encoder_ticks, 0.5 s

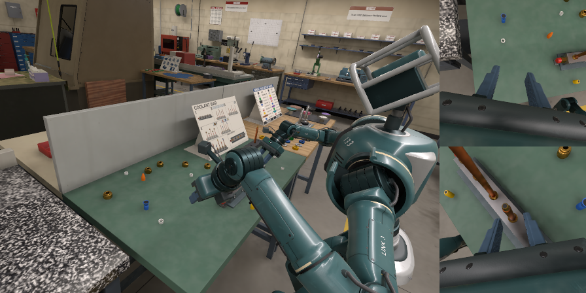R joints 51 50 -55 122 -110 65 2, 445 -93 88, 32 55 -77, 87 -50 1, 38. L joints 136 104 -114 123 -88 75 1, 400 409 207, 58 -21 -79, -34 -94 0, 45. Torso joints 374. Base. Camera 116 829 586, 46 -78 -42, -83 -54 10
2633,2617,1424,3435,794,2791,2067,38,3599,3235,751,3444,1044,2904,2060,45,374,0,0,2048

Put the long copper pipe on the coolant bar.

2574,2835,1519,3455,886,2722,2058,38,3599,3235,750,3444,1044,2904,2060,45,374,0,0,2048
